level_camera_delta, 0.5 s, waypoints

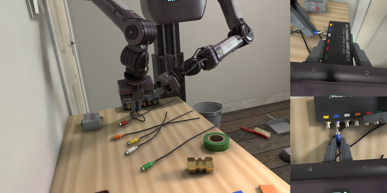R -64 291 749, -11 91 41, 97 0 25, 10. L -23 279 840, -89 40 -23, -25 0 97, 59. Camera 317, -4 32 95, 99 11 0

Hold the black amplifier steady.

R498502508500500500491 L502519500502500495490
